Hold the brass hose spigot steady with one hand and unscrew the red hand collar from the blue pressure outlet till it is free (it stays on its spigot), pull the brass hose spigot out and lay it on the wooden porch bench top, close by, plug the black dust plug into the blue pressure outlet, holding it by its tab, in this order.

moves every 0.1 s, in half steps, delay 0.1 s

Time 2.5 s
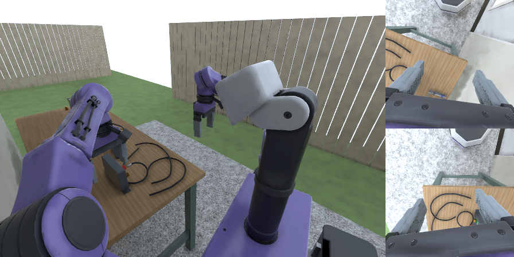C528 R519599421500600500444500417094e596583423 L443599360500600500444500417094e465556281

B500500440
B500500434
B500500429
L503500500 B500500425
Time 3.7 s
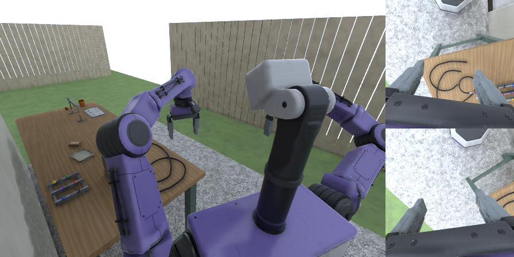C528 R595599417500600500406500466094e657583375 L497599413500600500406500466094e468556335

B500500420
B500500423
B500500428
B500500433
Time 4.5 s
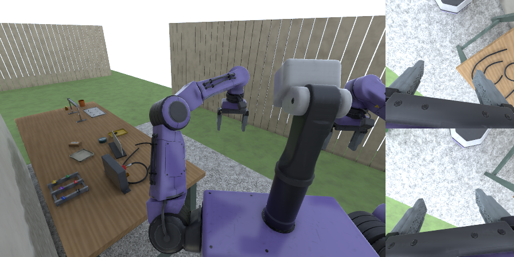C528 R638599389500600500400500507094e677583326 L547599425500600500400500507094e489556366

B500500468
R497502503 B500500477
L496502501 B500500485
R497502503
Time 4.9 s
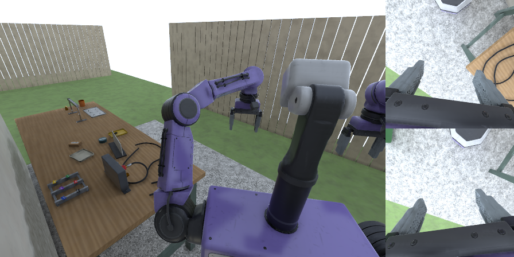C528 R646599380500600500402500518094e679583312 L559599425500600500402500518094e495556372

B504500497
B511500496
B520500493
B529500490
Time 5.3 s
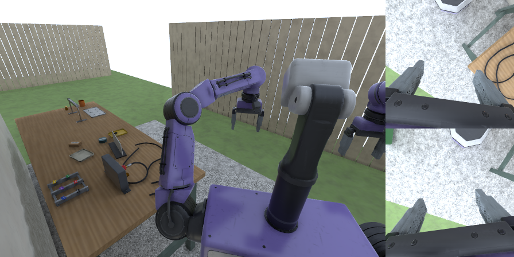C528 R647598381500600501402500519094e680583315 L561599427500600500402500519094e497556377

B537500486
B545499483
B551499480
B558499479
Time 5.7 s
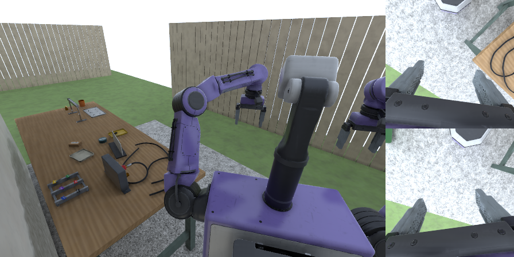C528 R654599393500600500403500523094e684583326 L570599443500600500403500523094e504556397

B563499477
B567498475
B570498473
L503504500 B573498473
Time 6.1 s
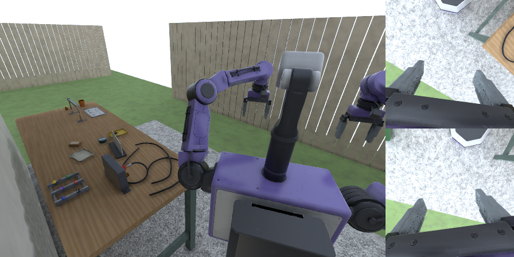C528 R666599412500600500405500530094e691583343 L585599467500600500405500530094e517556427

B574498474
B574498473
L500502500 B572498474
B570498474
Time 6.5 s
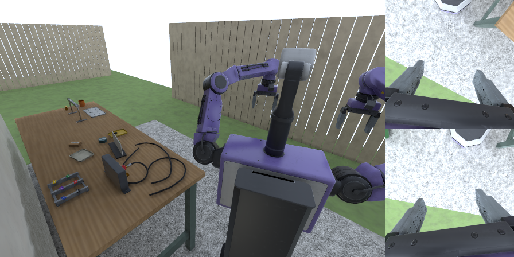C528 R681599432500600500407500537094e701583362 L605599494500600500407500537094e534556459

B567498476
R499502496 B563499477
B557499480
B551499481
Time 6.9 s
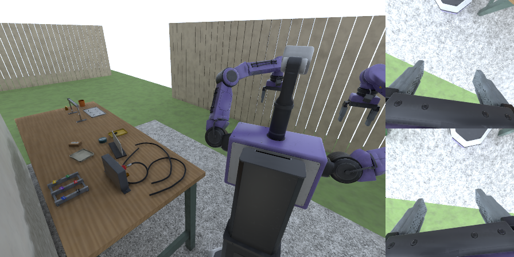C528 R696599450500600500410500544094e710583377 L624599517500600500410500544094e550556485

B544499483
L496500495 B536499487
R497500497 B528499490
B520500494
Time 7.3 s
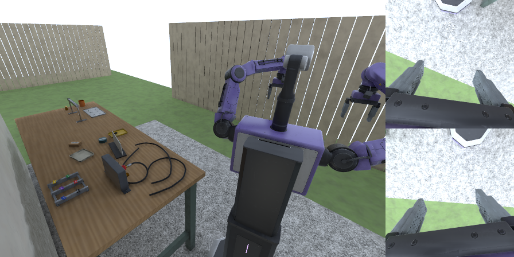C528 R705599459500600500412500548094e715583384 L637600529500600500412500548094e559556498

B511500497
B504500500
B504500504
B509500511
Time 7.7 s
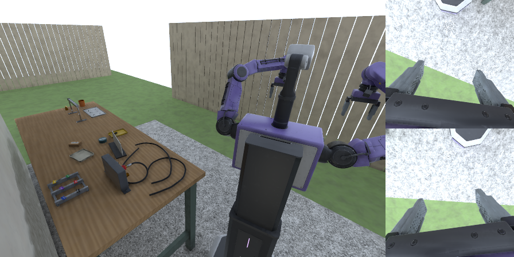C528 R708599463500600500413500548094e718583389 L640599534500600500413500548094e563556504

B516500518
B521500525
B527500532
B532501539
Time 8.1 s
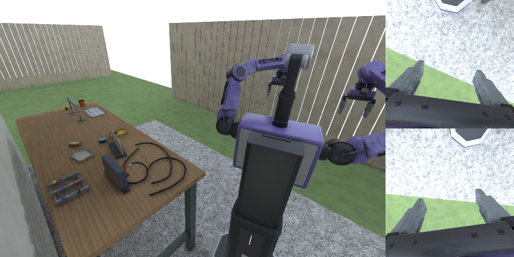C528 R709599472500600501411500545094e721583399 L638599540500600500411500545094e562556507

L496502501 B537501545
R497502503 B541502549
B546502554
B551503560
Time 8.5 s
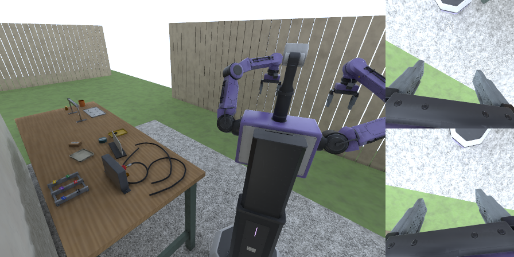C528 R708599499500600501406500534094e730583428 L629599558500600500406500534094e558556516

B555503564
B558504568
L496502501 B562504572
R496500501 B565505576
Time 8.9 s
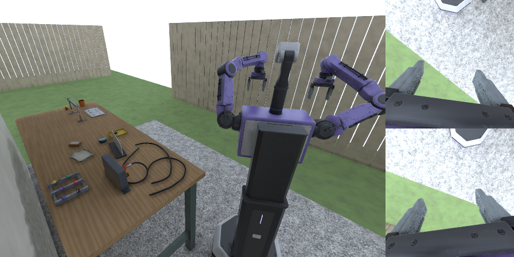C528 R700599545500600500401500513094e735583486 L611599586500600500401500513094e547556532

B568505578
R495502504 B571506581
B573506583
B574506585
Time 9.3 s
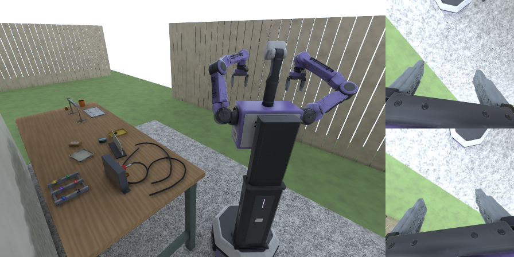C528 R679599593500600500401500490094e727582545 L583599612500600500400500490094e534556545

B575506585
B577507587
B577507588
B577507587
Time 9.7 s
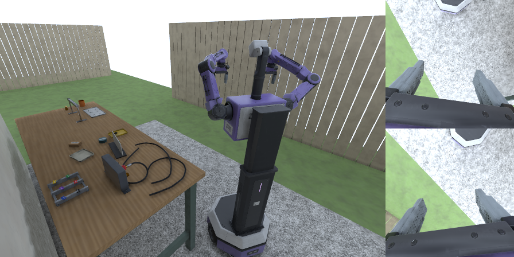C528 R649599633500600500405500468094e710582590 L552599630500600500405500468094e521556553

B577507586
B577507586
B575506585
B573506583
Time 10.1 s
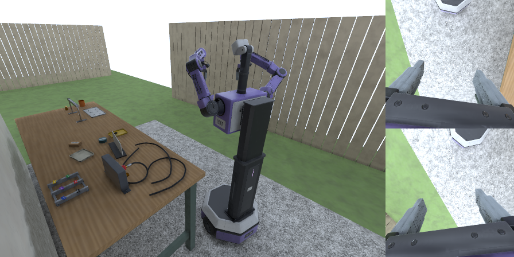C528 R604599671500600500417500445094e674582644 L511599643500600500417500445094e501556560

B572506582
B570506580
B567506576
B564505572
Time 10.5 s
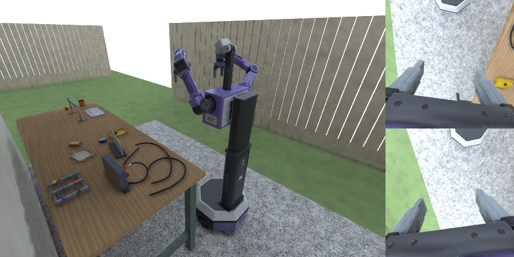C528 R549599696500600500434500424094e617582693 L466599644500600500434500425094e477556561

B560505567
B557504563
B553504559
R503500497 B549503553
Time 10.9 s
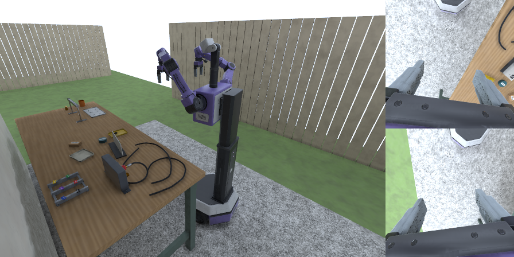C528 R509599704500600500449500414094e584582711 L437599637500600500449500414094e465556558

B544503549
B540503542
L504500499 B535502536
B530502528
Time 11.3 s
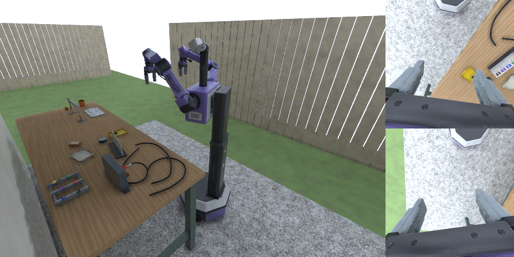C528 R470599704500600500465500406094e540582725 L411599626500600500465500406094e451556553

B524501523
R506502500 B519501517
L504500502 B514501512
B509501508
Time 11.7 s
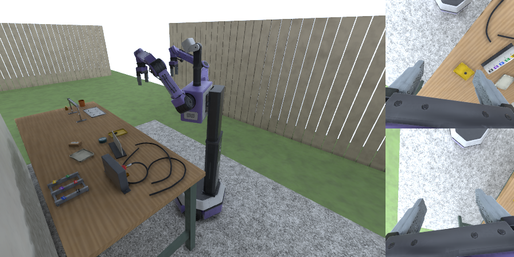C528 R455599703500600500471500404094e526582727 L400599621500600500471500404094e447556552

R506500500
B501501505
B501501513
B503501523
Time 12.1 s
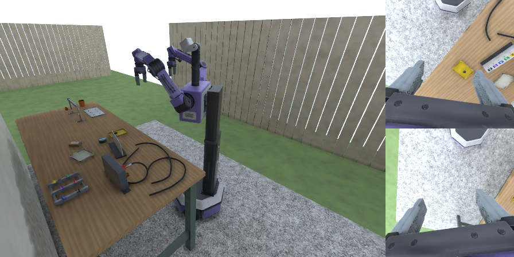C528 R452599703500600500473500404094e521583728 L398599620500600500473500404094e445556551

R495502497 L496504495 B504501530
B506501536
R495504497 B507501542
B508501548
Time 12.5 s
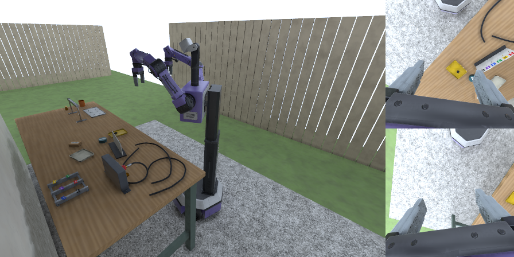C528 R440599696500600500482500402094e505583728 L395599609500600500482500402094e449556544

L502502499 B509501554
B510501560
B511501566
R497502497 B512502571
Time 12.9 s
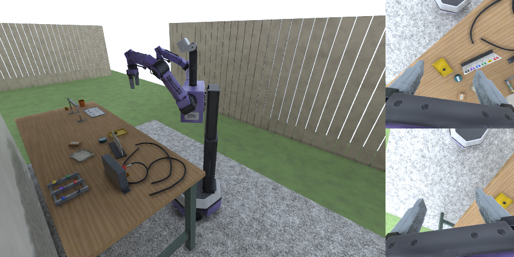C528 R421599682500600500499500400094e478583725 L391599589500600500499500400094e455556533

L500502497 B512502575
B513502577
B513502580
R502500499 B514502583
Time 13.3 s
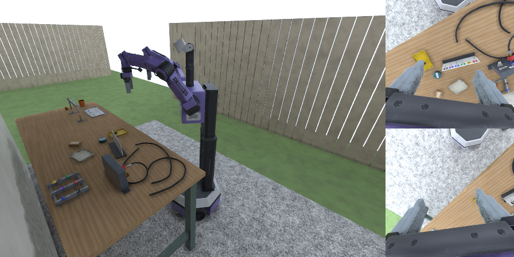C528 R399599659500600500521500402094e445582713 L391599561500600500521500402094e467556521

B513502585
B514502585
B513502585
B513502583
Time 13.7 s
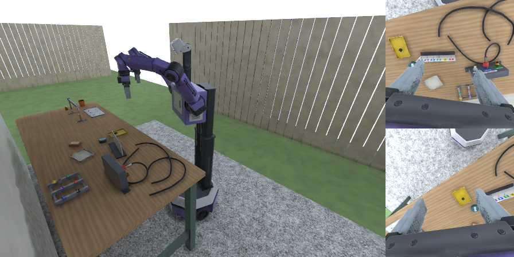C528 R384599632500600500542500409094e420582697 L397599535500600500542500409094e478556513

B513502582
R503502500 B513502580
L502502499 B512502577
B511502573
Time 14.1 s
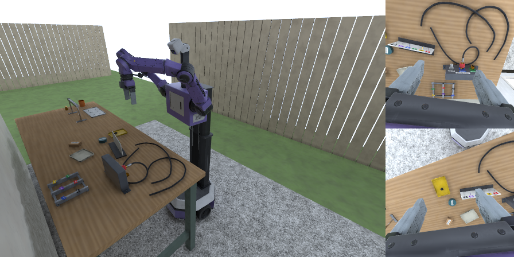C528 R374599595500600500565500424094e388582665 L413599505500600500565500424094e498556506

B510502569
B510502564
B509502559
B508502553
